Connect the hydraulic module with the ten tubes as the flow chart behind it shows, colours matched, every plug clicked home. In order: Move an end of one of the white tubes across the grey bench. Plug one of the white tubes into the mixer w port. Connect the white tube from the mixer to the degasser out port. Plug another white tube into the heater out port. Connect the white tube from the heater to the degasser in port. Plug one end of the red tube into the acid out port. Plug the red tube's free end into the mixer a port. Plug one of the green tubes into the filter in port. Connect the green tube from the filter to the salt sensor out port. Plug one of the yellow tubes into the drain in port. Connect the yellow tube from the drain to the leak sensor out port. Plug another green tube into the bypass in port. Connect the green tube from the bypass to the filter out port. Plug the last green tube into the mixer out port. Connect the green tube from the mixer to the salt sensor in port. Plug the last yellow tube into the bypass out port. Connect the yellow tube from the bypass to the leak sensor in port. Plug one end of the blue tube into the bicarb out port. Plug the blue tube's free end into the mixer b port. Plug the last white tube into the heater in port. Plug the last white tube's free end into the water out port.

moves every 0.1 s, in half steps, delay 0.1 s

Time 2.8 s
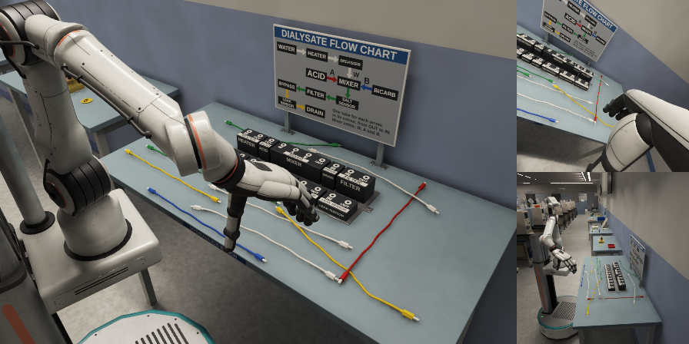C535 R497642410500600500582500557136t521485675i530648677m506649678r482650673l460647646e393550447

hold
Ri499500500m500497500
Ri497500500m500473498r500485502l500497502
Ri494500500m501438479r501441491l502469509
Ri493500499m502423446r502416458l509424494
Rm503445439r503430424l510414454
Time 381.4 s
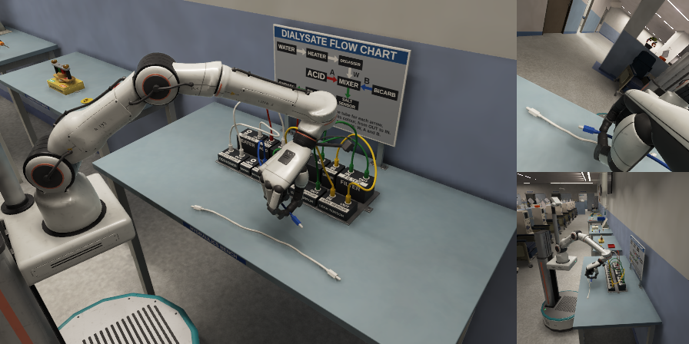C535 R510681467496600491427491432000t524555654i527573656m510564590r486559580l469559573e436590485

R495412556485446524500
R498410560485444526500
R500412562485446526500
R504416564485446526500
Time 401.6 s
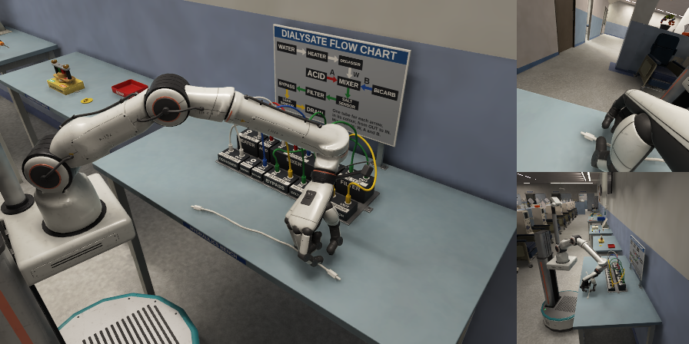C535 R534696438525594476425503434008t524545655i525588657m509562606r486557594l470555584e443601476

R498496500
hold
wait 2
R498496502
R498496504
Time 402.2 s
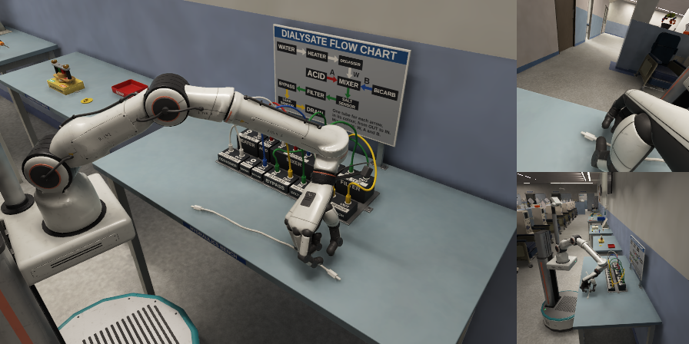C535 R534696438525594476425503434008t524545655i525588657m509562606r486557594l470555584e443600476

hold
hold
hold
R496510500
R494522500
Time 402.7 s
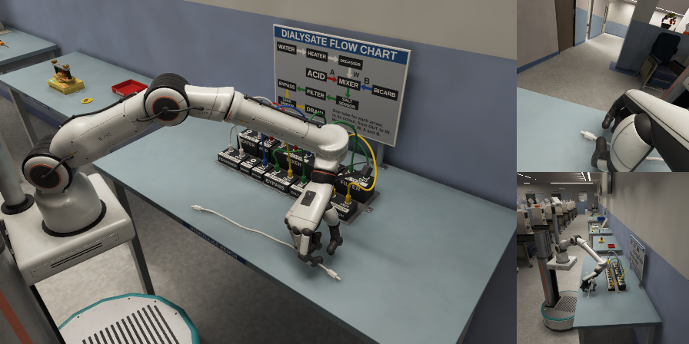C535 R534696438525594476425503434008t524545655i525588657m509562606r486557594l470555584e443600476

R494532502
R494532502
R494530502
R496522500
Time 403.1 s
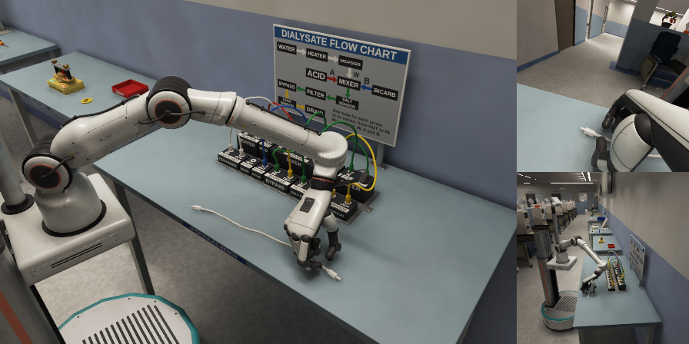C535 R533703438525594476425503434008t524545655i525588657m509562606r486557594l470555584e444603476

R498516500
R498510500
hold
hold
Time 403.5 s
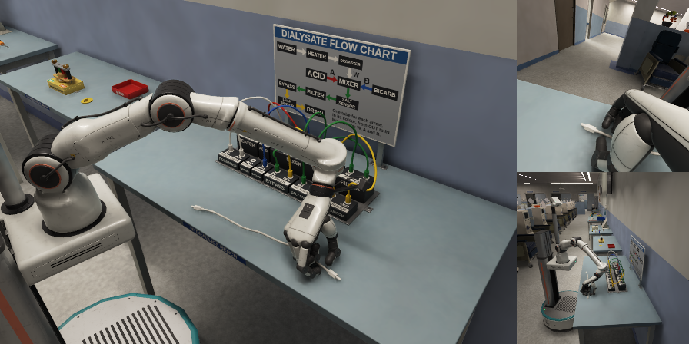C535 R533707438525594476425503434008t524545655i525588656m509562606r486557594l470555584e445604476

R500502502t500505500i500496500
hold
R500502502i500496501
R498502500t500502500i501496501
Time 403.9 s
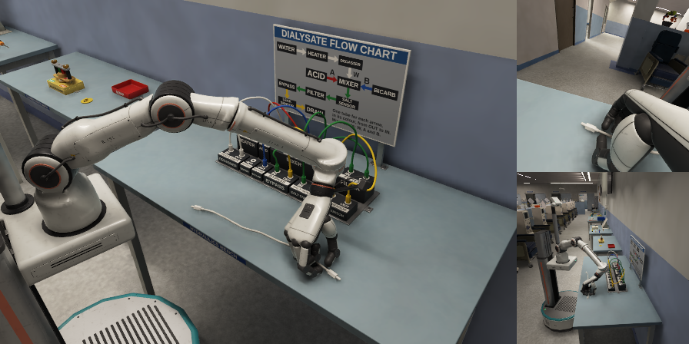C535 R534707439525594476425503434002t525549654i525585656m509562606r486557594l470555584e445605476

Rt500502500i501496501
Ri500496500
Rt500503500i500496500
Rt500503500i500496500
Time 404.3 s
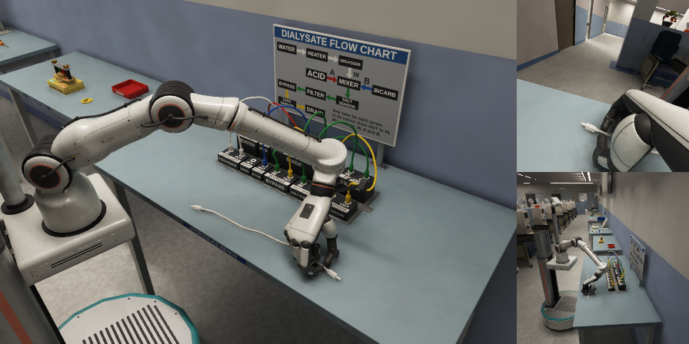C535 R534707439525594476425503434000t525552654i526580656m509562606r486557594l470555584e445605476

Rt499503501i500496501
Rt499503501i500496501
R498494500t499504500i500495500
R498486500t500505499i501495499
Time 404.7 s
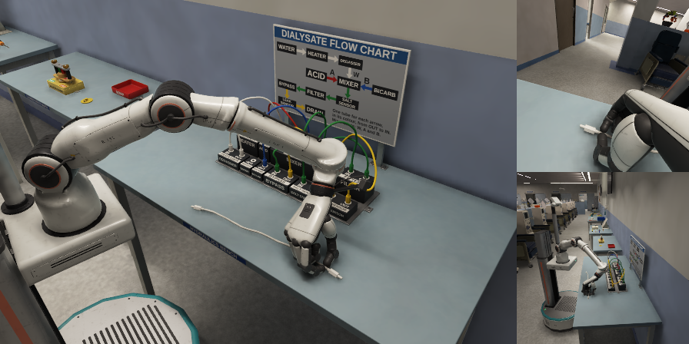C535 R534706439525594476425503434000t525554655i526577657m509562606r486557594l470555584e445605476

R498472500t500503498i501496498m499500500
R498458500t501510495i502490495m500500496r500501496l500501497
R496454500t501515492i503485491m500499495r500500496l501501496
R498458500t502519490i504482489r500500496
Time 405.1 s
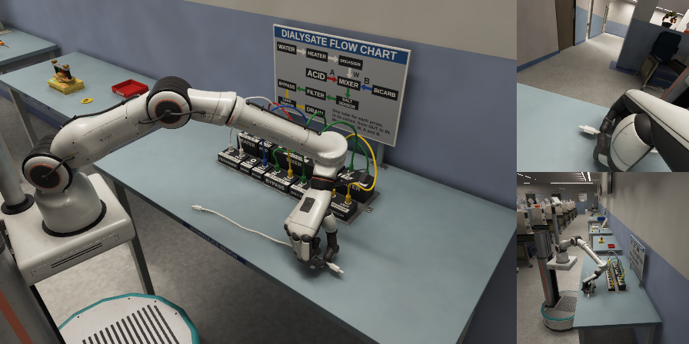C535 R534700439525594476425503434000t525555655i527575657m509562603r486558592l470556583e444602476

R498474500m500500495r500500496l501501496
Rt502519489i504482489m500500495r500500496
Rr500500496l501501497
Rm500500496r500501496l500501497
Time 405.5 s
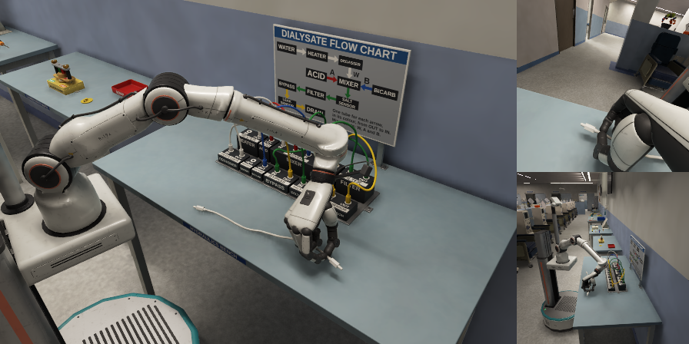C535 R534696438525594476425503434000t526556655i527574657m509561597r486557587l470557578e443600476

R498498502500500500500m500500496r500501496l500501497
R496496502m500500496r500501496l500501497
R484486510500496504500m500501496r499501496l500501497
R469472519502490506500
